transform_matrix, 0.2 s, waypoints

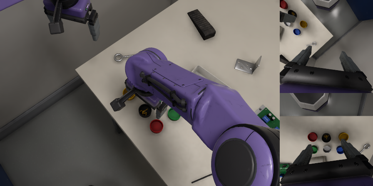R 491 -94 83, 0 0 -100, 42 91 0, 93. L 592 124 208, 0 0 -100, 0 100 0, 94. Camera 220 -163 841, 36 11 -93, 28 -96 -1
right matrix: -0.909 0.418 0.004 0.491 0.418 0.909 0.001 -0.094 -0.004 0.003 -1.000 0.083; gripper: 0.093
left matrix: -1.000 0.000 0.000 0.592 0.000 1.000 0.000 0.124 0.000 0.000 -1.000 0.208; gripper: 0.094

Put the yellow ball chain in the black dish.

right matrix: -0.908 0.418 0.003 0.499 0.418 0.908 0.000 -0.097 -0.002 0.001 -1.000 0.119; gripper: 0.094
